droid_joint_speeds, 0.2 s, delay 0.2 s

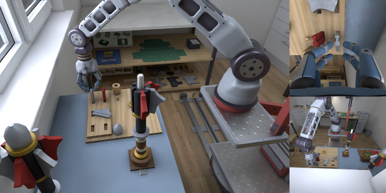R joints 19 47 83 0 50 -20, 911 -212 98, -1 1 -100, 100 2 -1, 24, tips 18 -19 147, 18 21 147, -18 21 146, -18 -21 146. Torso joints 364. Base. Camera 790 617 686, -13 -77 -63, -99 16 1

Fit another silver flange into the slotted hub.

[0.00, 0.01, 0.00, 0.00, 0.00, 0.00, 0.94, 0.000, 0.019, 0.000, 0.000, -0.015, 0.000, 0.000, -0.015, 0.000, 0.000, 0.015, 0.000, 0.000, 0.000, 0.000, 0.00]
